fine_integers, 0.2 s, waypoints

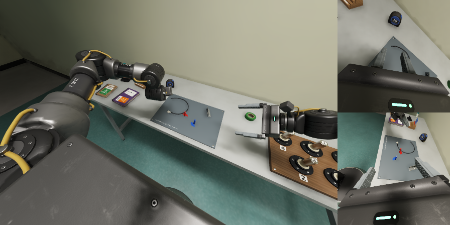R 519 -100 215, 7 87 -50, 91 15 38, 110. L 605 310 145, 76 18 -63, 40 -88 24, 40. Camera 119 37 599, 58 30 -76, 46 -89 0
51919,-9962,21459,-13261,-19470,-11833,11000,60496,31046,14458,26955,7488,13420,3969

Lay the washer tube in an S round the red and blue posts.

51960,-10048,21487,-13254,-19462,-11843,11000,64922,28261,12512,28123,9567,12715,3969
